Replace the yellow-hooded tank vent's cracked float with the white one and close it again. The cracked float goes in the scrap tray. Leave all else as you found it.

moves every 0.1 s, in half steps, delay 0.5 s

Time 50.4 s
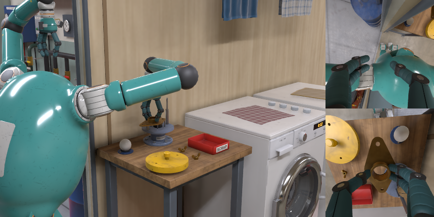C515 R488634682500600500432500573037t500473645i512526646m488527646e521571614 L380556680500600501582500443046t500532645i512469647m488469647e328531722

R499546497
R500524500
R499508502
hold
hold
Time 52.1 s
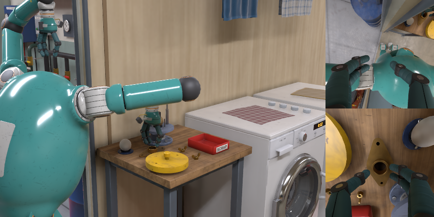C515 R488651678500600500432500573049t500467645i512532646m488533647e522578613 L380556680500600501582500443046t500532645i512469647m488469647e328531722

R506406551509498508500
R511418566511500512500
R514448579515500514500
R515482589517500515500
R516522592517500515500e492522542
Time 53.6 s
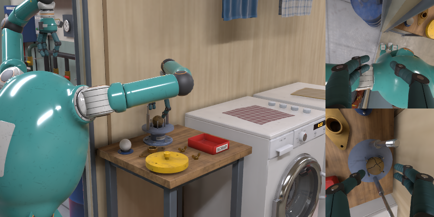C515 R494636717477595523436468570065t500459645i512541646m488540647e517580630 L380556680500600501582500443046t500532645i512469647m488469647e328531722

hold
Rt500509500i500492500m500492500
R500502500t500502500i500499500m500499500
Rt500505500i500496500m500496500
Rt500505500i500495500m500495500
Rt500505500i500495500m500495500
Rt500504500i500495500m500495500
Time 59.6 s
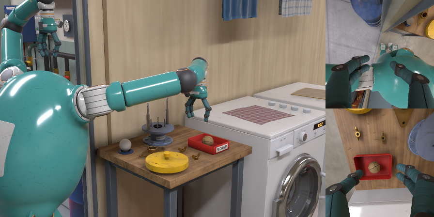C515 R535628693501600500432500573076t500453645i512546647m488546647e520573619 L380556680500600501582500443046t500532645i512469647m488469647e328531722

R395490487
R395498487
R397504488
R398514486
R397520488
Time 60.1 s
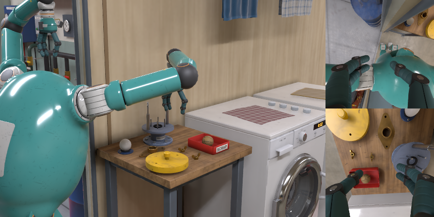C515 R507620689501600501432500573076t500453645i512546647m488546647e520567615 L380556680500600501582500443046t500532645i512469647m488469647e328531722

R401532488e487500539
R409544488e484502544
R418558489499500502500
R428572491
R449580494
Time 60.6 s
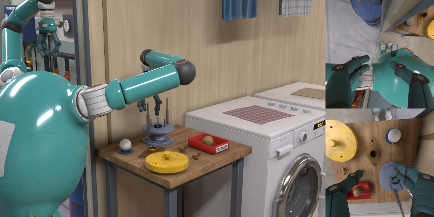C515 R479622686501600501432500573076t500453645i512546647m488546647e518566622 L380556680500600501582500443046t500532645i512469647m488469647e328531722

R469578497
R485560498
R494538499
R498518499
hold
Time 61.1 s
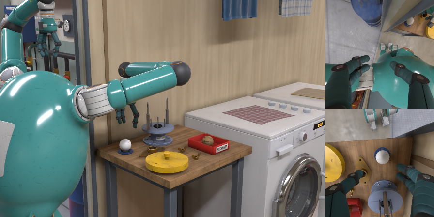C515 R458639683500600500432500573076t500453645i512546647m488546647e514572634 L380556680500600501582500443046t500532645i512469647m488469647e328531722

hold
hold
hold
R504524505t500508500i500491500m500492500
R506548506t500512500i500488500m500488500
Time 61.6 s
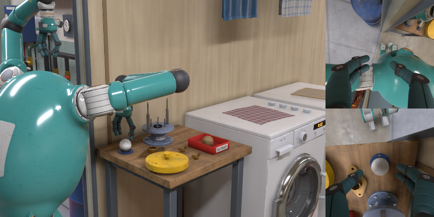C515 R456648683500600500432500573076t500453645i512546647m488546647e514577636 L380556680500600501582500443046t500532645i512469647m488469647e328531722

R502554504t500512500i500488500m500488500
R501544503t500512500i500489500m500488500e497520508
R500526500t500503500i500497500m500498500
R500508500i500497500m500497500
Rt500503499
Rt500508498i500495499m500495499
Rt500512498i500492499m500492499
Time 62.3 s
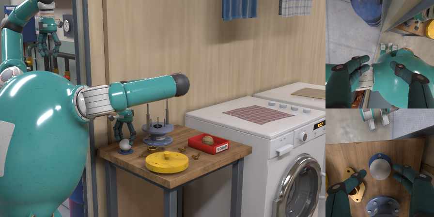C515 R457657683500600500432500573054t500464646i512535647m488535647e514583638 L380556680500600501582500443046t500532645i512469647m488469647e328531722

Rm500492498
R500496500
R500476500
R502448501
R506422506
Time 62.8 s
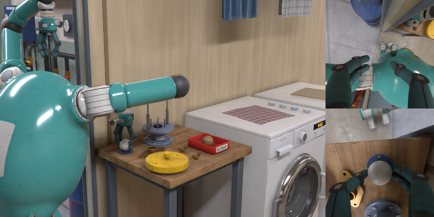C515 R457659683500600500432500573049t500467645i512532647m488532647e514583638 L380556680500600501582500443046t500532645i512469647m488469647e328531722

R511404512502500501500
R519398519504500505500
R527400524506500506500e505452470
R535404531506500506500e504456472
R541408537507500507500e499464478
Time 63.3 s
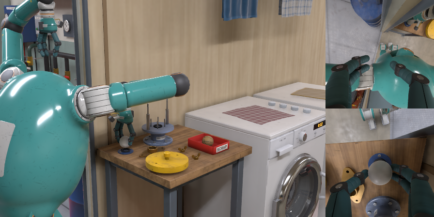C515 R457652684500600500432500573048t500467645i512532647m488532646e514578636 L380556680500600501582500443046t500532645i512469647m488469647e328531722

R546414543509500508500
R553420547511500509500
R559430553511500509500
R563438558513500510500
R565462562513500510500
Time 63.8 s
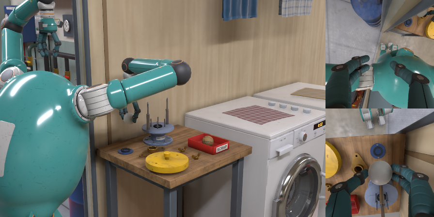C515 R464625690495600505432493573048t500467645i512532647m488532646e515566629 L380556680500600501582500443046t500532645i512469647m488469647e328531722

R566488560513500510500e499508509
R559524553511500509500
R550554545511500509500
R535582531508500505500
R522598521505500503500
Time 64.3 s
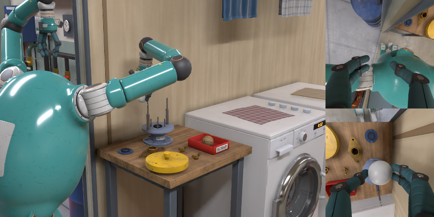C515 R479606705486598515433479572048t500467645i512532647m488532646e515564628 L380556680500600501582500443046t500532645i512469647m488469647e328531722

R510602511
R504598505e507540497
R500580500e505530496
R500558500e503526499
R500538500e502516497
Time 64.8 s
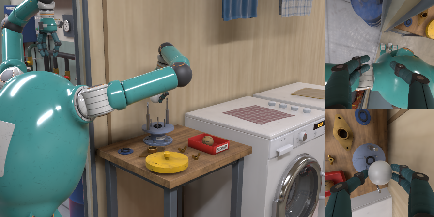C515 R492618717478595523435468569048t500467645i512532647m488532646e516575630 L380556680500600501582500443046t500532645i512469647m488469647e328531722

R500524500
hold
hold
R500500500
hold
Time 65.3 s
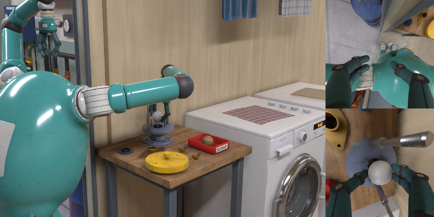C515 R493640718478595523435468569048t500467645i512532647m488532646e518583630 L380556680500600501582500443046t500532645i512469647m488469647e328531722

Rt500508498i500494498m500494499
R500498500t500503500i500498500m500498500
Rt500499500i500501500m500501500
R500496500t500498500i500502500m500502500
R501492498t500497500i500503500m500503500
R501470498t500496500i500504500m500504500
R500446500t500493500i500507500m500507500
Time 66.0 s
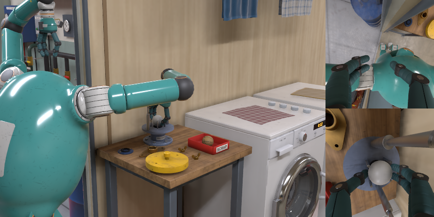C515 R493642718478595523435468569048t500467645i512532646m488532646e518583630 L380556680500600501582500443046t500532645i512469647m488469647e328531722

R498418499
R497402493
R497396479498500496500e494446494
R494404461493500493500e494440487
R489428442489500491500
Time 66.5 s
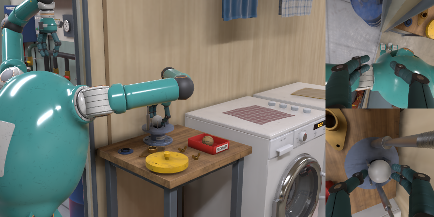C515 R494637718478595524435468569056t500463646i512536647m488535647e517581630 L380556680500600501582500443046t500532645i512469647m488469647e328531722

R485460425486500489500
R486496413483500485500
R487528412482500484500
R487560419484500488500
R489580430487500490500
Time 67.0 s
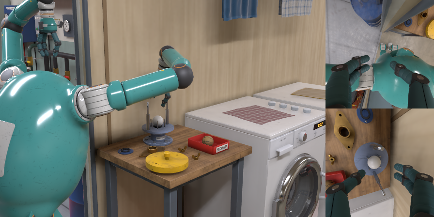C515 R492612712481596521434472570066t500458646i512541647m488540647e517568626 L380556680500600501582500443046t500532645i512469647m488469647e328531722

R492592445489500491500e510520476
R493598458491500492500e510526485
R496604469493500496500e508534495
R498604477495500497500e507538500
R497596486e505540508
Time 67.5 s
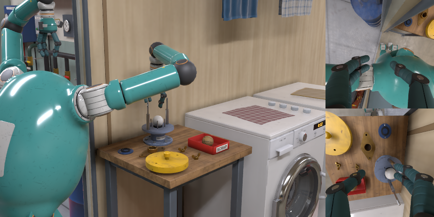C515 R489618689494600507432491573066t500458646i512541647m488540647e520568614 L380556680500600501582500443046t500532645i512469647m488469647e328531722

R498586492498500499500e504540509
R499560497e502528508
R500532500e500512504
R500516500
hold
